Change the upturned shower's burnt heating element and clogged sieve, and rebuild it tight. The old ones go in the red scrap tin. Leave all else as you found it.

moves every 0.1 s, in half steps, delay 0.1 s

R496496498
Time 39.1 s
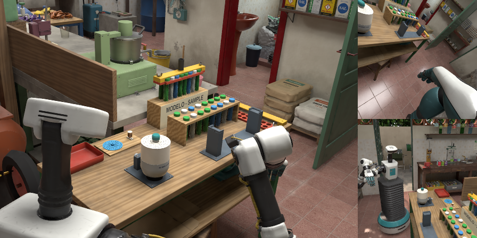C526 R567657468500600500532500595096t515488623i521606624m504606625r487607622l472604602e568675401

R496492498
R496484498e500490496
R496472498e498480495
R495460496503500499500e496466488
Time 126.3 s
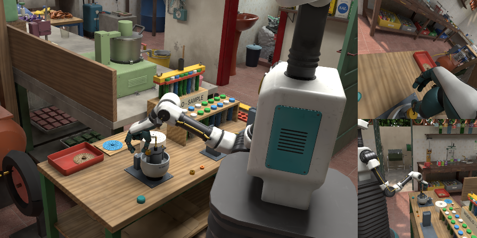C526 R474688560499600500401499516021t514532623i524569625m506569625r490541566l478539559e570664530

R538500512t504492502
R527500529t500490502
R511500537t497490502
R494500536t492492501
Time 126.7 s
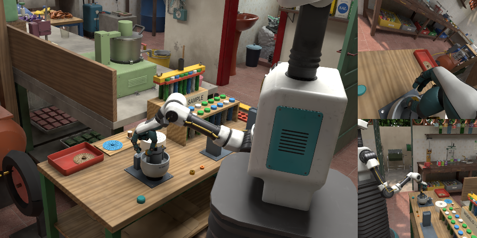C526 R479688563499600500401499516029t524525624i524569625m506569625r490541566l478539559e575662534

R474498526t490499500
R465496507t492504500
R465496485t496506500
R476496468t499507499
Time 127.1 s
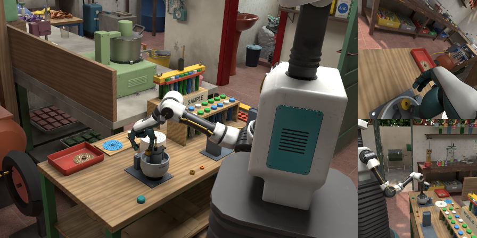C526 R474688567499600500401499516034t510520625i524569625m506569625r490541566l478539559e569661534

R495496459t502506499
R516496461t506505500
R535498467t508500501
R547500487t508495502
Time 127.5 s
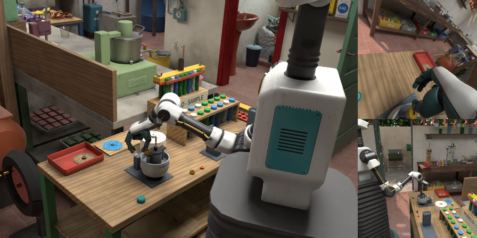C526 R474688561499600500401499516022t511532623i524569625m506569625r490541566l478539559e568663530

R548500509t505491502
R538498524t501491501
R521498517t499494500
Rt498499500
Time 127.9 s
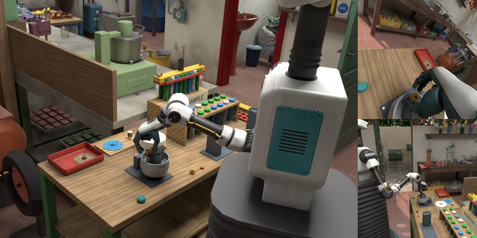C526 R481688563499600500401499516029t518525625i524569625m506569625r490541566l478539559e578662534

Rt497501500
hold
R499496497
hold
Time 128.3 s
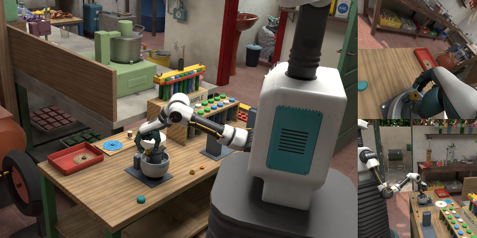C526 R482688563499600500401499516029t515525625i524569625m506569625r490541566l478539559e579661535

hold
R502498501
hold
hold
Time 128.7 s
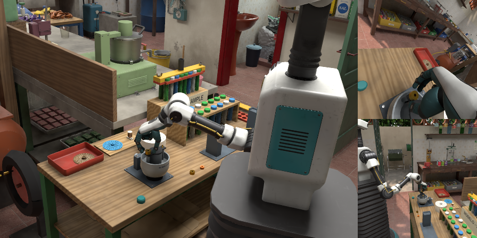C526 R482688563499600500401499516029t515525625i524569625m506569625r490541566l478539559e579661536

hold
R488496512
R476496527
R465494527
R462496513
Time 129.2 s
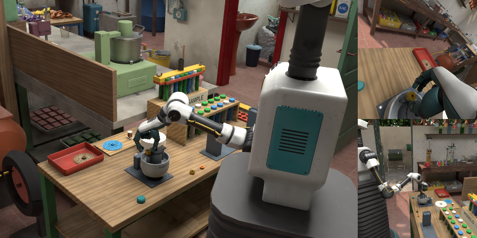C526 R480688566499600500401499516030t515524625i524569625m506569625r490541566l478539559e577661537

R465496490
R472496473t502502500
R490498461t502502500
R506498459t505502500
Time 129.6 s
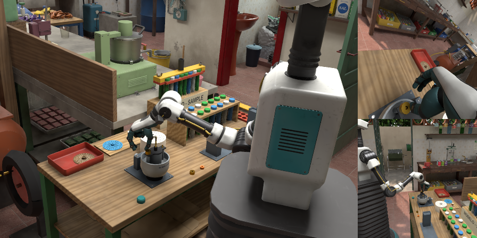C526 R473688565499600500401499516028t510526624i524569625m506569625r490541566l478539559e568662532

R525498467t506499500
R536498482t506495501
R540500503t503493501
R532500522t500490502
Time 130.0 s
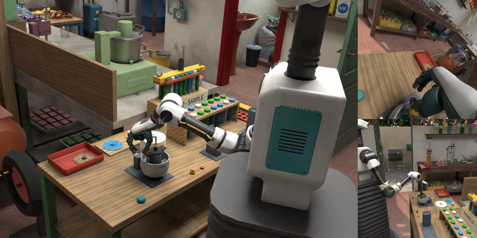C526 R476688560499600500401499516022t519532623i524569625m506569625r490541566l478539559e574663532

R518500536t497490502
R499500539t493492501
R480498528t491498500
R467498512t494502499
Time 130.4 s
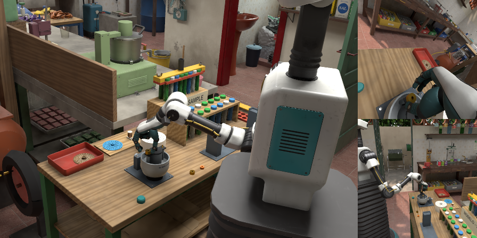C526 R480688566499600500401499516034t519519625i524569625m506569625r490541566l478539559e576661536

R465496490t497503499
R472496473t499504500
R490496461t501504500
R506498459t505504500
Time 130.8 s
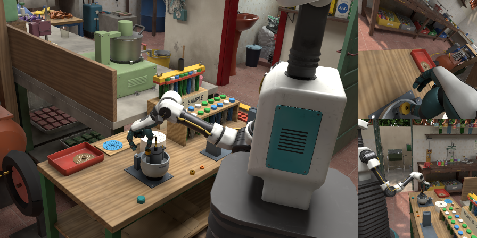C526 R473688565499600500401499516030t508523624i524569625m506569625r490541566l478539559e568662532

R525498467t508500501
R536500480t509495502
R542500502t506492502
R536500522t502490502
